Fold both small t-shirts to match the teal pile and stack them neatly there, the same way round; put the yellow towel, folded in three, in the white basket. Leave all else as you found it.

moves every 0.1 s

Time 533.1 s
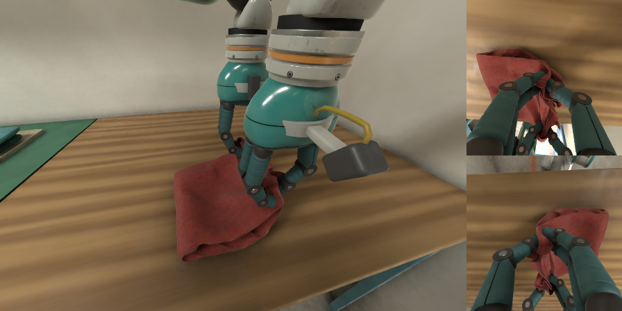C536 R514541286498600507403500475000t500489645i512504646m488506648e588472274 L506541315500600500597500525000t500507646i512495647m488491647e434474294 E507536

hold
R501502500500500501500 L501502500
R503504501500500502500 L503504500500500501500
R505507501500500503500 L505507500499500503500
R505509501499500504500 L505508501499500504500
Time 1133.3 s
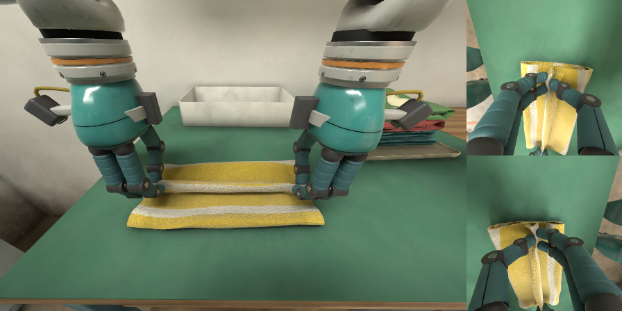C536 R528543288500600500500500400000t500478643i512495644m488495644e601474282 L470542290500600500500500600000t500516644i512499646m488499646e396485277 E500536

R500500500499500500500t500520492i500489493m500489493 L500500499499500500500t500479489i500515491m500514491
R500500499498500500500t500510497i500506500m500506500 L500500499497500500500t500492496i500499498m500498498
R500500499497500500500t500498501i500523502m500520502 L500500499497500500500t500507501i500480501m500480501
R500500499497500500500t500492502i500529503m500526503 L500500498497500500500t500513501i500479501m500476501
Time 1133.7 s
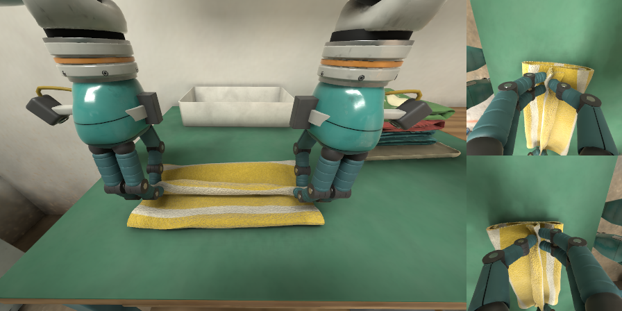C536 R528543288500600497500497400004t500481643i512501644m488501644e601474282 L470542289500600497500503600004t500515643i512494645m488494645e396485277 E500536

R500500499497500500500t500489503i500529502m500526502 L500500498497500500500t500517502i500474501m500474501
R500500499497500500500t500493501i500517501m500519501 L500500498497500500500t500510501i500485500m500486500
R500500500497500500500m500510500 L500500499497500500500t500503500i500493500m500494500
R500500500497500500500i500502500 L500500498497500500500
